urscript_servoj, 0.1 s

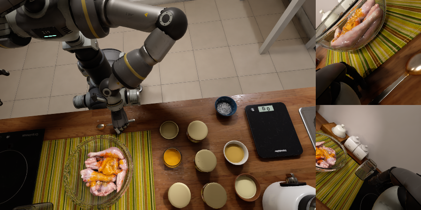R joints 140 36 -78 124 -88 100 -92, 471 -50 325, 0 0 -100, 100 0 0, 81, tips 13 -10 103, 18 89 104, 3 90 105, -11 90 102, -24 88 86. L joints -47 123 38 134 40 -58 98, 515 215 0, -5 0 -100, -100 -6 5, 15, tips 14 -21 90, 14 -62 92, 5 -37 62, -8 -35 54, -18 -33 48. Torso joints 209. Camera 756 415 750, -39 -4 -92, 8 99 -7
servoj([2.4367, 0.6208, -1.3684, 2.1618, -1.5286, 1.7369, -1.6013]) # right
rq_move(0) # right
set_thumb([0.013, -0.010, 0.103]) # right
set_index([0.018, 0.089, 0.104]) # right
set_middle([0.003, 0.090, 0.105]) # right
set_ring([-0.011, 0.090, 0.102]) # right
set_little([-0.024, 0.088, 0.086]) # right
servoj([-0.8188, 2.1491, 0.6719, 2.3355, 0.6990, -1.0179, 1.7117]) # left
rq_move(206) # left
set_thumb([0.014, -0.021, 0.090]) # left
set_index([0.014, -0.062, 0.092]) # left
set_middle([0.005, -0.037, 0.062]) # left
set_ring([-0.008, -0.035, 0.054]) # left
set_little([-0.018, -0.033, 0.048]) # left
set_torso([0.209])

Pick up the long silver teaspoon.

servoj([-0.8388, 2.1370, 0.6744, 2.3552, 0.6152, -1.0410, 1.7548]) # left
rq_move(211) # left
set_index([0.014, -0.058, 0.092]) # left
set_ring([-0.008, -0.034, 0.055]) # left
set_little([-0.018, -0.033, 0.049]) # left
